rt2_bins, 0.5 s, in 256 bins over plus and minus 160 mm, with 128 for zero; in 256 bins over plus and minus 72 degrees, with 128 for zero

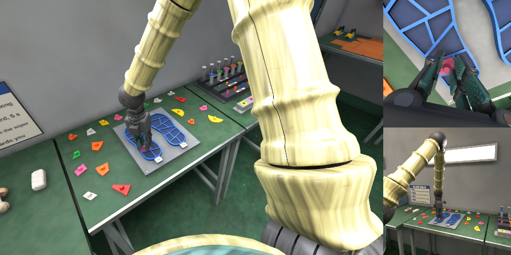R 660 -161 907, -1 0 -100, -66 -75 1, 22. Base. Camera 121 -45 1482, 61 -39 -69, -54 -84 0

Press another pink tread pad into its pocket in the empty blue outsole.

0 136 182 148 129 128 132 197 128 128 128
